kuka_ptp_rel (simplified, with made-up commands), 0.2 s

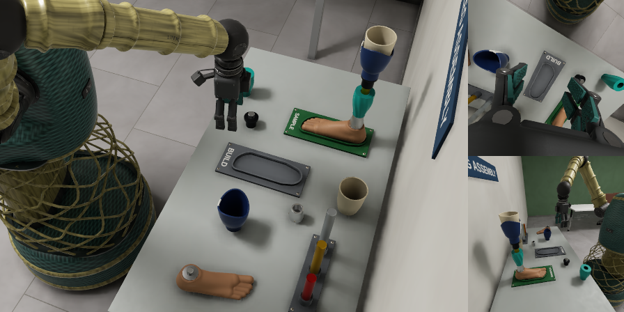R joints 153 20 34 114 -36 -58 45, 629 -86 240, 0 1 -100, -2 100 1, 76. Torso joints 441. Base. Camera 809 -921 1192, -12 59 -80, 98 20 0

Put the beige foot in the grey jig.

PTP_REL {A1 1.00, A2 3.69, A3 -3.02, A4 2.11, A5 -2.96, A6 0.22, A7 -1.91}
